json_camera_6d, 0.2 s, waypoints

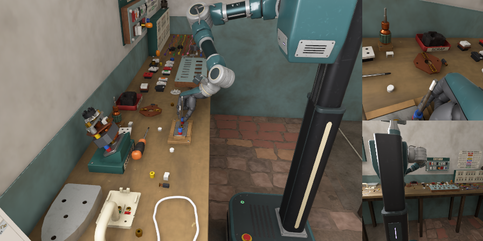R 7 -13 1062, -27 93 26, -69 -38 62, 4, tips 15 33 124, 16 59 125, 6 45 62, -10 43 56, -22 42 51. Base. Camera 1375, 0 -86 -51
{"arm": {"position": [0.007, -0.013, 1.062], "rotation": [-0.674, 0.008, -0.739, -0.687, -0.377, 0.622], "gripper": 0.004, "thumb": [0.015, 0.033, 0.124], "index": [0.016, 0.059, 0.125], "middle": [0.006, 0.045, 0.062], "ring": [-0.010, 0.043, 0.056], "little": [-0.022, 0.042, 0.051]}, "base": [0.000, 0.000, 0.000]}

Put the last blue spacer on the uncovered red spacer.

{"arm": {"position": [0.007, -0.014, 1.061], "rotation": [-0.678, 0.005, -0.735, -0.681, -0.378, 0.627], "gripper": 0.005, "thumb": [0.016, 0.033, 0.124], "index": [0.016, 0.060, 0.125], "middle": [0.006, 0.044, 0.063], "ring": [-0.011, 0.042, 0.056], "little": [-0.021, 0.042, 0.051]}, "base": [0.000, 0.000, 0.000]}
